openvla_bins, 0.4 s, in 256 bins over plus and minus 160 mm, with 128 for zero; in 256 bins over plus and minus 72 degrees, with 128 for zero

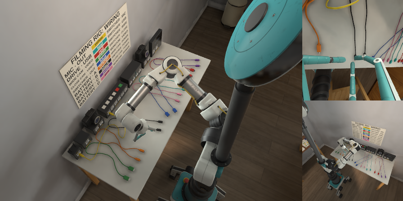R -14 179 1389, 27 23 94, 62 -79 1, 24, tips 0 -29 167, 11 7 200, -12 7 200. Base. Camera 1367, 0 -53 -85

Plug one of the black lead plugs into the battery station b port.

132 130 127 128 130 131 35 128 128 128 128 128 128 128 128 128 128 128 128
